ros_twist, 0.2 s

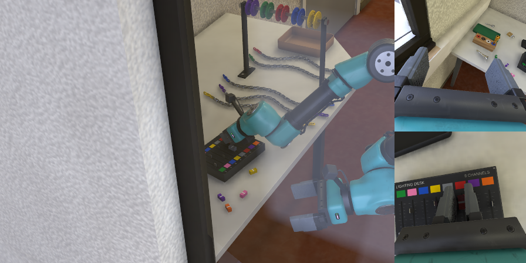R 937 -93 57, 69 -27 -67, -36 -93 0, 17. L 589 407 285, 94 22 -26, 23 -97 0, 94. Camera 344 1429 1261, 34 -74 -58, -93 -36 -8

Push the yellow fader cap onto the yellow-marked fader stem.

right_twist: {linear: {x: -0.010, y: 0.012, z: 0.072}, angular: {x: 0.01, y: 0.09, z: 0.29}}
right_gripper: {position: 0.030}
left_twist: {linear: {x: 0.000, y: 0.000, z: 0.000}, angular: {x: 0.00, y: 0.00, z: 0.00}}
left_gripper: {position: 0.094}
